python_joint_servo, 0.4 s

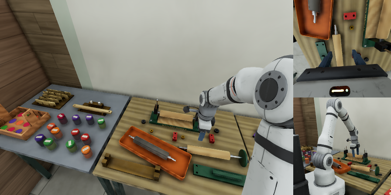R joints -18 21 116 -5 44 99, 501 127 149, 1 -6 -100, 98 22 0, 65. Torso joints 481. Camera 0 188 728, 70 34 -63, 44 -90 0
arm.servo_j([-0.310, 0.368, 2.018, -0.090, 0.766, 1.727])
arm.gripper.move(0.065)
torso.move(0.481)

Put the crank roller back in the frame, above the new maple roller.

arm.servo_j([-0.326, 0.450, 2.140, -0.142, 0.566, 1.794])
